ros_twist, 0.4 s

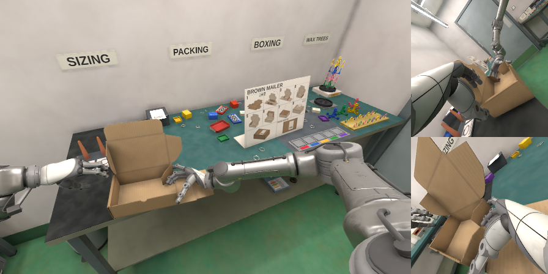R 618 -86 855, -3 96 -26, 99 -1 -15, 104, tips 6 -31 123, 24 143 111, 8 86 135, -5 86 130. L 669 154 939, 20 -52 -83, 3 85 -52, 64, tips 12 -11 134, 26 -91 135, 6 -92 135, -11 -43 72. Base. Head -23 37. Camera 133 -32 1447, 74 -31 -60, -39 -92 0

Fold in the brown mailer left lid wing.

right_twist: {linear: {x: -0.001, y: 0.000, z: 0.001}, angular: {x: 0.00, y: 0.00, z: 0.00}}
right_gripper: {position: 0.104}
right_thumb: {thumb_x: 0.000, thumb_y: 0.000, thumb_z: 0.000}
right_index: {index_x: 0.000, index_y: 0.000, index_z: 0.000}
right_middle: {middle_x: 0.000, middle_y: 0.000, middle_z: 0.000}
right_ring: {ring_x: 0.000, ring_y: -0.011, ring_z: 0.004}
left_twist: {linear: {x: -0.081, y: -0.095, z: -0.012}, angular: {x: 0.19, y: -0.16, z: 0.57}}
left_gripper: {position: 0.064}
left_thumb: {thumb_x: 0.000, thumb_y: 0.000, thumb_z: 0.000}
left_index: {index_x: 0.000, index_y: 0.000, index_z: 0.000}
left_middle: {middle_x: 0.000, middle_y: 0.000, middle_z: 0.000}
left_ring: {ring_x: 0.000, ring_y: 0.000, ring_z: 0.000}
cmd_vel: {linear: {x: 0.000, y: 0.000}, angular: {z: 0.000}}
head: {pan: 0.00, tilt: 0.00}
